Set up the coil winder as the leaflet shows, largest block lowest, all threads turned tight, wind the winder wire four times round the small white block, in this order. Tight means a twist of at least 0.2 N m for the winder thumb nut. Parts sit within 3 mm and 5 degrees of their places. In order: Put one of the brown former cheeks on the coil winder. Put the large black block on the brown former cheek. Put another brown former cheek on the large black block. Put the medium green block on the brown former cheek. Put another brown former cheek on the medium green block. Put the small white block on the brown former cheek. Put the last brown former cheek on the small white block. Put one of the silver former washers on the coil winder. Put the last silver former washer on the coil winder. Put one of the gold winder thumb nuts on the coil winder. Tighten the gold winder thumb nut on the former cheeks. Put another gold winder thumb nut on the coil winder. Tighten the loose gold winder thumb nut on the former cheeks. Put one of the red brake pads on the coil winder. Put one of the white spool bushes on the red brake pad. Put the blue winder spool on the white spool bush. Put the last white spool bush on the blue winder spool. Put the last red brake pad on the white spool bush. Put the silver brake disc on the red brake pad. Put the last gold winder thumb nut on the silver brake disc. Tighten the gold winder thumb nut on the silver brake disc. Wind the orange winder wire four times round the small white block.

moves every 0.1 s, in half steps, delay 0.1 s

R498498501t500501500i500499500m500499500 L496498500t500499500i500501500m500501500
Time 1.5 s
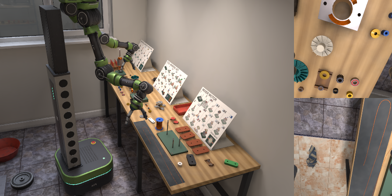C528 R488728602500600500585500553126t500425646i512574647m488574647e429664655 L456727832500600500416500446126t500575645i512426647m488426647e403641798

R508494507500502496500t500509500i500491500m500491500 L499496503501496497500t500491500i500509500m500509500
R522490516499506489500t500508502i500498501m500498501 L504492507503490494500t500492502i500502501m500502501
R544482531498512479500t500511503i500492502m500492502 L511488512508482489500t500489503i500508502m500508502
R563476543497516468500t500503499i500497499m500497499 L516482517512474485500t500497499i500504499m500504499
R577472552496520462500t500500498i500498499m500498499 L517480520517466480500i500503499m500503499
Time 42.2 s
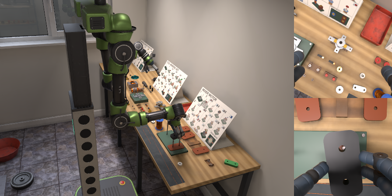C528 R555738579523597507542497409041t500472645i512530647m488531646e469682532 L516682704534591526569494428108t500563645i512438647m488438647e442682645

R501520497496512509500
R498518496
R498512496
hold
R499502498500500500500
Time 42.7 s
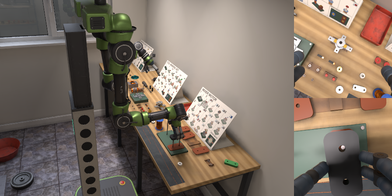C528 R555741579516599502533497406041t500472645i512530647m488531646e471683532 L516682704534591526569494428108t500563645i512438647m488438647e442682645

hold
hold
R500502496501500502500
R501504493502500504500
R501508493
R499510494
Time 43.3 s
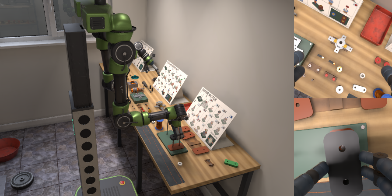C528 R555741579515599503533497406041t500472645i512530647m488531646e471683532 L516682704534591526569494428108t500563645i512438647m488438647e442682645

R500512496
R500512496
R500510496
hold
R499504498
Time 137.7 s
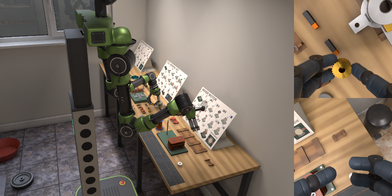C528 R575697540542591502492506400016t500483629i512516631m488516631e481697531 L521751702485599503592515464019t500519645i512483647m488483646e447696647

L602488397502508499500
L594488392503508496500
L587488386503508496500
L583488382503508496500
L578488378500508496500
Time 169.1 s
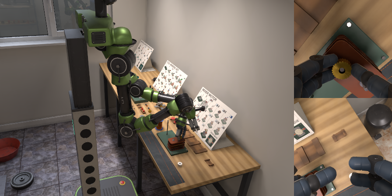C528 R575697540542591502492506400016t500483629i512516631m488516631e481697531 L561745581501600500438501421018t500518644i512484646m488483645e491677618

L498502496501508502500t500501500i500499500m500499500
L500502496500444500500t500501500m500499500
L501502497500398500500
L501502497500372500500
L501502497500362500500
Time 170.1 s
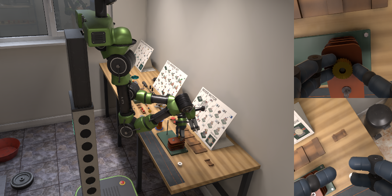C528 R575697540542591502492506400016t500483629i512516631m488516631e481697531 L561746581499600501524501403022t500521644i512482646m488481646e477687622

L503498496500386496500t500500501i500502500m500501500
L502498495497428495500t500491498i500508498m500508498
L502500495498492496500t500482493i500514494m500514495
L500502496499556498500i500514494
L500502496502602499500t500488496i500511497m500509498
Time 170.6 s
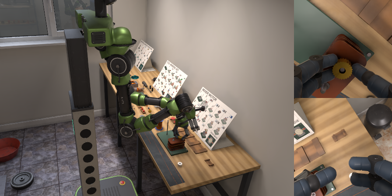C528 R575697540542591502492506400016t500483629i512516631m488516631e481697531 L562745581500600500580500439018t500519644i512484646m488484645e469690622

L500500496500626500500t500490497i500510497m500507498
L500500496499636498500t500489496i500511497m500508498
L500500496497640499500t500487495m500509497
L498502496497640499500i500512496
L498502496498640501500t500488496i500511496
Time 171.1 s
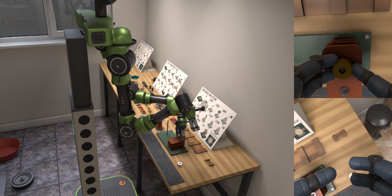C528 R575697540542591502492506400016t500483629i512516631m488516631e481697531 L561745581500600502512501401018t500519644i512484646m488484646e478686622

L498502496499638503500t500489496m500508497
L498502496499638503500t500490497i500510497m500507498
L498500496499616503500
L498500496499576503500
Li500509497
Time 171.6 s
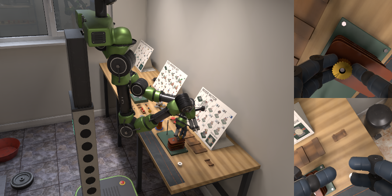C528 R575697540542591502492506400016t500483629i512516631m488516631e481697531 L561745581501600500426501433018t500519644i512484646m488484646e494674617

Lt500491497m500507498
Lt500492498m500506498
Lt500493498i500509497
Lt500495499i500506498m500504499
L498502496501498502500t500498499i500502499m500502499
L500502496501488502500t500501500i500499500m500499500
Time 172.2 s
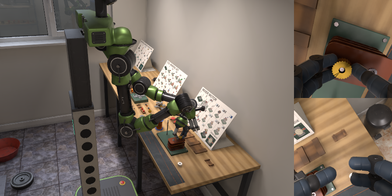C528 R575697540542591502492506400016t500483629i512516631m488516631e481697531 L561745581500600499416500445019t500519645i512483647m488483646e497672615

L500504496500452500500t500502500i500498500m500498500
L503504496502412499500
L501504497502380499500
L501502497500366500500t500499500
L501502497498362501500
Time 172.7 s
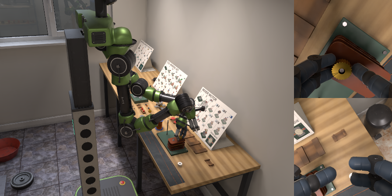C528 R575697540542591502492506400016t500483629i512516631m488516631e481697531 L561745580500600501442501418023t500521645i512481647m488480646e491677618

L501502497497362499500
L501502497499362498500
L501502497499362498500t500499499
L501502497499362498500
L501502497499370498500t500502500i500501500m500502500
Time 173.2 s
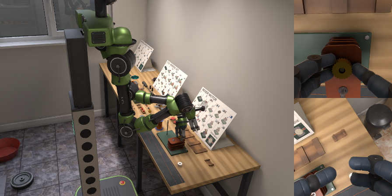C528 R575697540542591502492506400016t500483629i512516631m488516631e481697531 L562745581499600501534501406023t500520645i512481647m488481646e475687622

L503500496500406496500t500495499i500505499m500504499
L503500496500458496500t500488496i500510496m500509497
L500502496501526497500t500481493i500515494m500514495
L498502496502582499500t500484494
L498502496500618500500t500486495i500513496m500512496
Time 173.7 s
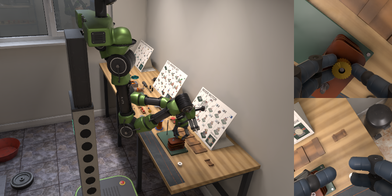C528 R575697540542591502492506400016t500483629i512516631m488516631e481697531 L562745581500600500578500437018t500518644i512483646m488483646e469690622

L498502496500632500500t500487495i500512496m500510497
L498502496498638501500t500488496i500510497m500509497
L498502496498640501500t500489496m500508497
L498502496498640501500i500509497
L498502496498640501500t500490497m500507498
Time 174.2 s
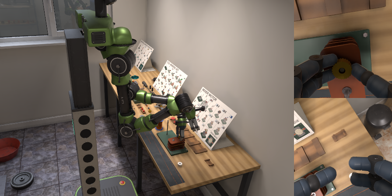C528 R575697540542591502492506400016t500483629i512516631m488516631e481697531 L561746580501600501502501400018t500518644i512484646m488484646e480685622

L498502496499640503500
L498502496499632503500t500493498i500506498m500505499
L498500496499594503500t500497499i500502499m500502499
L498502496499544503500t500501500i500499500m500499500
L501502497501474502500t500502500i500498500m500498500
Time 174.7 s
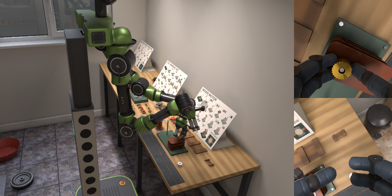C528 R575697540542591502492506400016t500483629i512516631m488516631e481697531 L561745581501600500422501437019t500519644i512483646m488483646e495673616

L501502497501420502500
L501502497501382502500
L501502497500368500500
L501502497500362500500
L501502497499362498500
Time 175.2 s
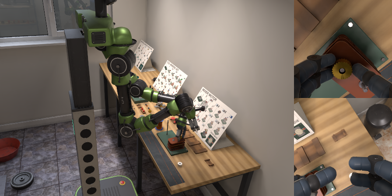C528 R575697540542591502492506400016t500483629i512516631m488516631e481697531 L561745581500600501459501409023t500521644i512481646m488481646e488680620

L500502496497362499500
L501502497499362498500
L501502497499362498500
L501502497499370498500t500502501i500502500m500502500
L500500496498408496500t500494499i500505499m500505499
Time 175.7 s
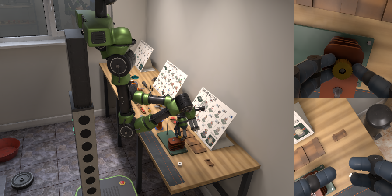C528 R575697540542591502492506400016t500483629i512516631m488516631e481697531 L562746581499600501552501414023t500521644i512481646m488481646e473688623

L500500496498458496500t500486495i500512496m500512496
L500502496499526498500t500479491i500516494m500516494
L500502496502580499500t500484493i500513495m500514495
L499502494502618499500t500485495
L497502495500634500500t500487495i500511496m500512496
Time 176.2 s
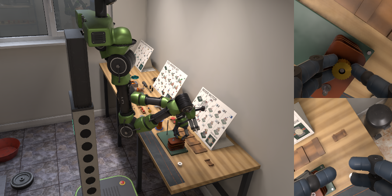C528 R575697540542591502492506400016t500483629i512516631m488516631e481697531 L562746581500600500569500428017t500518644i512484646m488483646e470690623

L497502495498638501500t500488496m500511497
L498502496498638501500i500510497m500510497
L498502496498640501500t500489496i500509497
L498502496498640501500t500490497m500509497
L498502496498640501500i500508497
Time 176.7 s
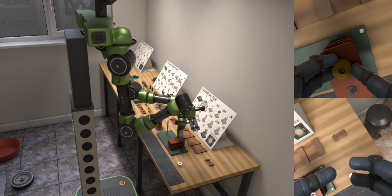C528 R575697540542591502492506400016t500483629i512516631m488516631e481697531 L562746580501600501483501402018t500518644i512484646m488483646e483683621

L496502497499632503500t500491497
L496502497499596503500m500508497
hold
Lt500492497
Lt500491497m500507498
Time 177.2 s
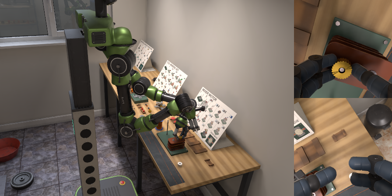C528 R575698540542591502492506400016t500483629i512516631m488516631e481697531 L561746581500600500418500443018t500518644i512483646m488484646e496672616

Li500510497
hold
Lt500496499i500506499m500504499
Lt500501500i500501500m500501500
Lt500502500i500499500m500499500
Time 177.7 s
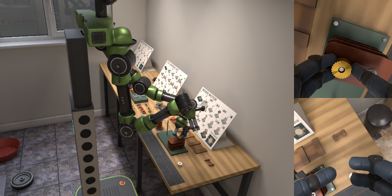C528 R575697540542591502492506400016t500483629i512516631m488516631e481697531 L561746581500600500416500445018t500518644i512482646m488484646e497671615

Lt500502500i500499500m500499500
hold
hold
L503502496500476500500t500499500i500500499m500500499
L504502495500436500500
L503502496500396500500
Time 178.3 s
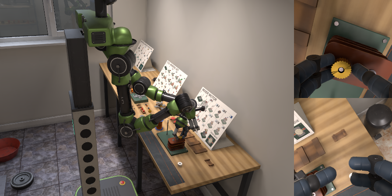C528 R575697540542591502492506400016t500483629i512516631m488516631e481697531 L561746581500600500420500440022t500520644i512480646m488481646e496672615

L503502496500372500500
L501502497499362498500
L501502497499360498500
L501502497499360498500m500501500
L501502497499360498500
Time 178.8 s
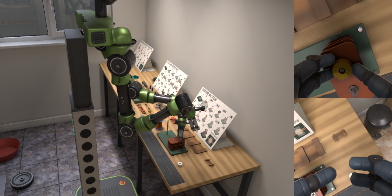C528 R575697540542591502492506400016t500483629i512516631m488516631e481697531 L562746581500600501495501400023t500520644i512480646m488481645e483683621

L501502497499360498500t500498499
L501502497499362498500
L503500496498386496500t500502501i500503501m500503501
Lt500503501
L500502496499470498500i500503501m500498501
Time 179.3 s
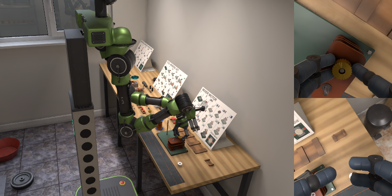C528 R575697540542591502492506400016t500483629i512516631m488516631e481697531 L562746581500600501576501436023t500521645i512481646m488481646e470690622

L499502494500494500500t500498500i500502499m500503499
L499504494500522500500t500488496i500508496m500510496
L499504494500556500500t500480492i500514494m500517494
L500502496500588500500t500480491i500516493m500518493
L498500496500606500500t500483493i500515495m500515495
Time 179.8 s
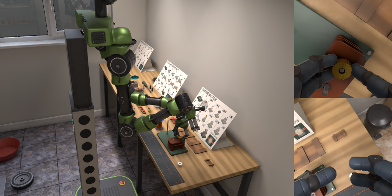C528 R575697540542591502492506400016t500483629i512516631m488516631e481697531 L562746581500600500570501429018t500518644i512484646m488484646e470690622

L498500496500612500500t500482493i500516494m500516494
L498500496499614498500t500481492
L498500496497614499500
L498500496498616501500
L498500496498616501500
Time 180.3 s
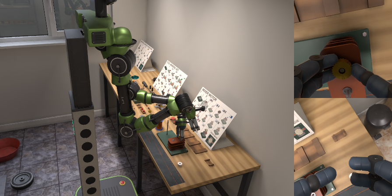C528 R575697540542591502492506400016t500483629i512516631m488516631e481697531 L561746580501600501500501400017t500518644i512484646m488484646e479686622

L498500496498616501500
L498500496500614500500
L498500496500614500500
L498500496501596502500
L498500496499562503500
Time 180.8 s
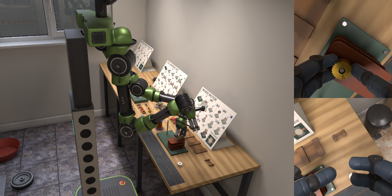C528 R575697540542591502492506400016t500483629i512516631m488516631e481697531 L561746581501600500429501430017t500518644i512484646m488484646e492676618

hold
hold
hold
Li500518493
Lt500486495i500514495m500512496
Lt500495499i500505499m500504499
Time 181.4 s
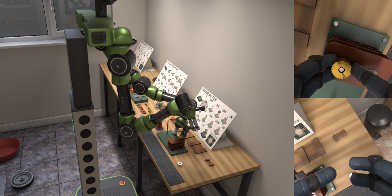C528 R575697540542591502492506400016t500483629i512516631m488516631e481697531 L561746581500600500416500445017t500518644i512483646m488484646e497671615

Lt500501500i500499500m500499500
Lt500502500i500498500m500498500
Lt500503500i500498500m500498500
hold
Lt500501499
Lt500499499i500500499m500500499
L501502497500494500500
L503504496502460499500t500499500
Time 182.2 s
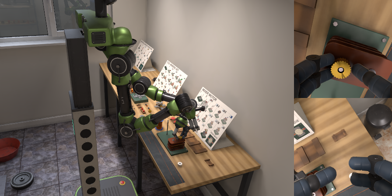C528 R575697540542591502492506400016t500483629i512516631m488516631e481697531 L561745580500600499416500445024t500520643i512480646m488480646e497671615

L503504496502420499500
L503504496500388500500
L501502497500374500500
L501502497499370498500m500501500
L501502497499376498500
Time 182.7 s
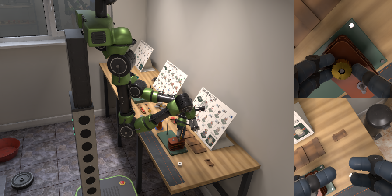C528 R575697540542591502492506400016t500483629i512516631m488516631e481697531 L562746580500600501463501407023t500520644i512480646m488480646e489679619

L500502496497410499500
L500500496497448499500t500499500
hold
hold
hold
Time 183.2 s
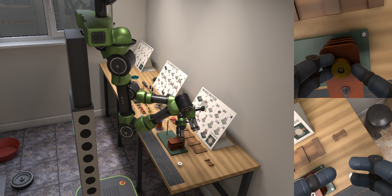C528 R575697540542591502492506400016t500483629i512516631m488516631e481697531 L562746580500600500511500401023t500520644i512480646m488480646e479686622

hold
L499502498
Lt500499502i500503501m500499501
hold
Li500503501
Lt500498499i500502499m500503499
Lt500491496i500507497m500508497
Lt500488495i500509496m500510497
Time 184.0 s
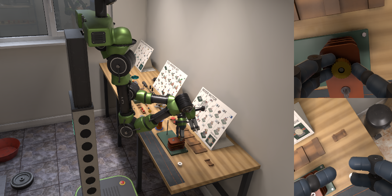C528 R575697540542591502492506400016t500483629i512516631m488516631e481697531 L562745580500600500511500401022t500519645i512481647m488480647e478686622

L501502497500510500500t500488495i500510496m500509497
L499502498500526500500t500486495i500511496m500510497
L499500498500540500500
L499500498500550500500i500512496m500510497
L501500497500552500500t500484493i500513495m500511496
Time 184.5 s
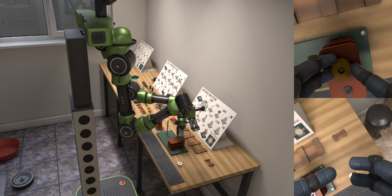C528 R575697540542591502492506400016t500483629i512516631m488516631e481697531 L561746580500600500501500400018t500517644i512482646m488483646e480685622

L501500497500554500500t500482492i500515495m500513496
L501500497500548500500t500480491i500517494m500515495
L503500496500538500500
L504500495500528500500i500518493m500513495
L504500495500522500500m500512495
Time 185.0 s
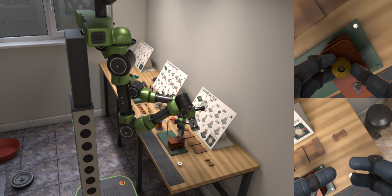C528 R575697540542591502492506400016t500483629i512516631m488516631e481697531 L561746580500600500468500405017t500517644i512482646m488485646e486681621

L504500495500520500500
L501502497500498500500
hold
hold
hold
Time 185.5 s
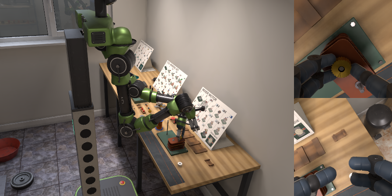C528 R575697540542591502492506400016t500483629i512516631m488516631e481697531 L561746581500600500462500408017t500517644i512482646m488486645e487680620

hold
hold
hold
hold
hold
hold
hold
hold
Lm500510496
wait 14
Li500519492
hold
hold
Rt500499501i500501501m500501501
Rt500490509i500510508m500509508
Rt500470518i500529517m500529517
Rt500456516i500546516m500546516
Rt500456508i500544508m500544508
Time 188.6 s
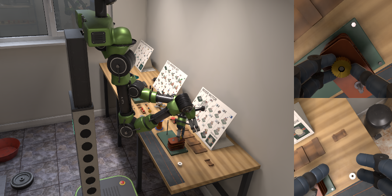C528 R575697540542591502492506400050t500465643i512533644m488533644e481697531 L561746581500600500463500407016t500517644i512482646m488485645e486681620

hold
Rt500485498i500516498m500516498
Rt500492498i500508498m500508498
Ri500505499m500505499
Lt500487495i500513496m500506498
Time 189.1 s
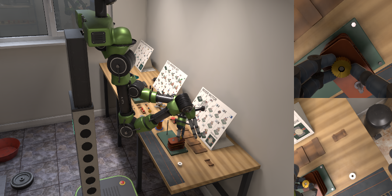C528 R575697540542591502492506400126t500427646i512573647m488573647e481697531 L561746581500600500463500407016t500517644i512482646m488485645e486681620

Lt500497499i500503499m500502500
Lt500501500i500499500m500499500
Lt500502500i500498500m500498500
Lt500503500i500497500m500496500
Lt500503500i500497500
Lm500497500
Lt500501500
hold
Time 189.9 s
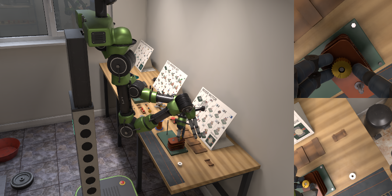C528 R575697540542591502492506400126t500425646i512574647m488574647e481697531 L561746580500600500463500407026t500522644i512477646m488480646e487681620

L500500496t500501500m500498500
L502492495502500499500t500502500i500499500m500497500
L503474496t500502501
L497456506501494497500t500502501
L486446534497482495500m500498501
L472446567495470491500
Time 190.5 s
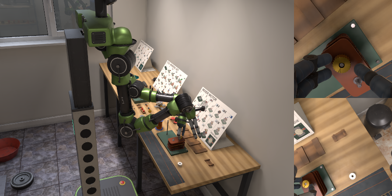C528 R575697540542591502492506400126t500425646i512574647m488574647e481697531 L561741581501600500464500407031t500524645i512476646m488477646e486681620

L463446596493466488500
R495500503500498500500t500506500i500494500m500494500 L454448615495464487500
R490498516499492503500t500512500i500488500m500488500 L451450623496466488500
R482500539499486507500t500512500i500488500m500489500 L451452625499466489500
R471504569498480510500t500511500i500489500m500489500 L452452627499468489500
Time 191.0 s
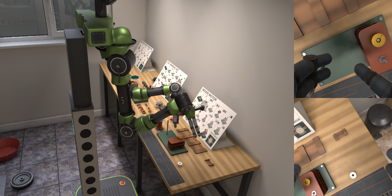C528 R574697541542591503494506400115t500433646i512565647m488565647e481697531 L554730601509600497486498401032t500525645i512476647m488476647e470691630

R461510597499478512500t500511500i500489500m500489500 L452454627499468489500
R450514616499476512500t500511500i500489500m500489500 L450454628501470488500
R446516625499476512500t500511500i500489500m500489500 L450454628502470490500
R443520629498478510500t500511500i500489500m500489500 L449454626502470490500
R445522628498478510500t500511500i500489500m500489500 L451456625502470490500
